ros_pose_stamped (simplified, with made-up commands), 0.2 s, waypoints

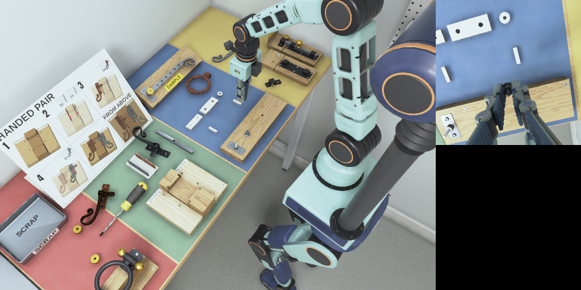R 430 -45 95, 0 0 -100, 12 -99 0, 13. Base. Camera -68 633 1045, 37 -41 -83, -74 -67 -1
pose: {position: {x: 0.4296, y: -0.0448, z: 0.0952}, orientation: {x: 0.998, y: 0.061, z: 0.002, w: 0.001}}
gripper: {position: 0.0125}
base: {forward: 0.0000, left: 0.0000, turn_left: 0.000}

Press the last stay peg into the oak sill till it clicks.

pose: {position: {x: 0.3881, y: -0.0605, z: 0.0936}, orientation: {x: 0.998, y: 0.061, z: -0.002, w: 0.002}}
gripper: {position: 0.0000}
base: {forward: 0.0000, left: 0.0001, turn_left: 0.000}
